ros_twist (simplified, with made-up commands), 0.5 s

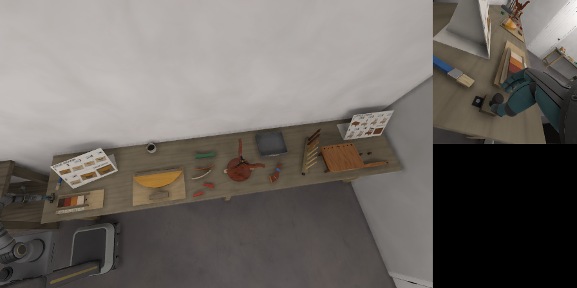R 457 60 830, 18 -6 -98, -27 -96 1, 40, tips 13 13 104, 18 66 105, 3 66 105. Base. Camera 11 -1272 2521, 39 -7 -92, -15 -99 1

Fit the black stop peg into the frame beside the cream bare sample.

twist: {linear: {x: -0.001, y: 0.000, z: -0.014}, angular: {x: 0.02, y: 0.00, z: 0.00}}
gripper: {position: 0.041}
thumb: {thumb_x: 0.000, thumb_y: 0.000, thumb_z: 0.000}
index: {index_x: 0.000, index_y: 0.000, index_z: 0.000}
middle: {middle_x: 0.000, middle_y: 0.000, middle_z: 0.000}
cmd_vel: {linear: {x: 0.000, y: 0.000}, angular: {z: 0.000}}
